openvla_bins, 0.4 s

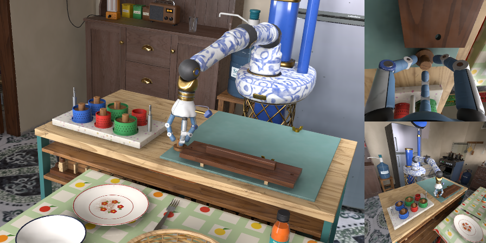R -6 63 1580, -12 95 29, -80 8 -59, 38, tips 0 -28 146, 23 13 147, -23 13 147. Base. Camera 698, 6 -92 -38

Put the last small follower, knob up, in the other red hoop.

128 128 128 128 128 128 64 128 130 128 126 127 128 130 126 128 128 128 128
